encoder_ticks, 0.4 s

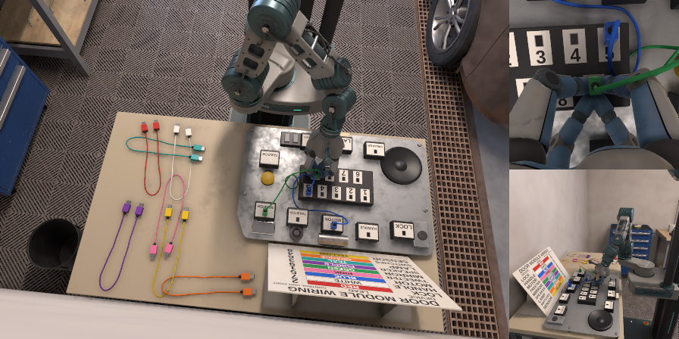R joints 28 -103 8 134 25 33 -162, 399 166 60, 36 -4 -93, -69 -68 -23, 6, tips 0 -17 155, 19 0 157, 0 8 152, -9 0 152. Torso joints 593. Base. Camera 830 6 1074, -38 -3 -93, -11 99 1
2365,876,2134,3570,2333,2424,201,6,0,-17,155,19,0,157,0,8,152,-9,0,152,593,0,0,2048

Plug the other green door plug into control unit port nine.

2368,887,2126,3566,2319,2436,189,31,0,-26,158,25,0,157,0,25,157,-25,0,157,593,0,0,2048
